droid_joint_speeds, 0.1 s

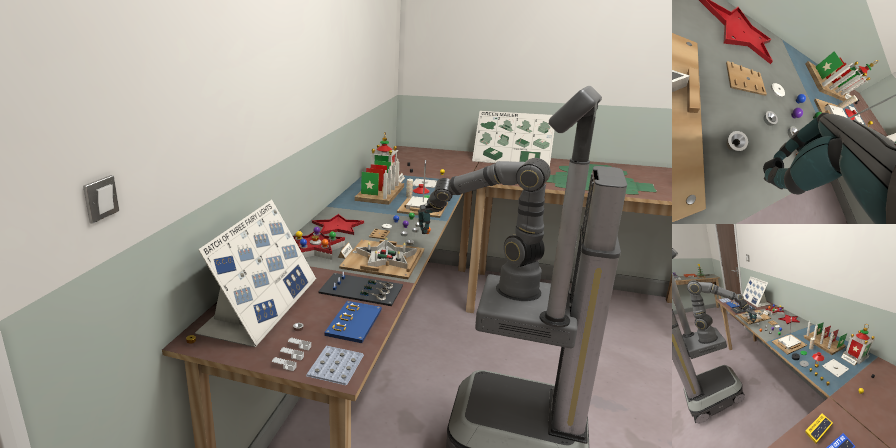R joints 40 -10 28 124 -30 38 58, 423 -125 842, 1 0 -100, 64 -77 0, 4, tips 13 27 105, 14 50 106, 5 38 53. Torso joints 350. Base. Camera 28 1827 1640, 33 -87 -37, -93 -36 -1

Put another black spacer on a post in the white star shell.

[-0.27, 0.68, 0.57, -0.86, -0.62, 0.92, 1.07, 1.00, 0.000, 0.000, 0.000, 0.000, 0.000, 0.000, 0.000, 0.000, 0.000, 0.000, 0.000, 0.000, 0.00]
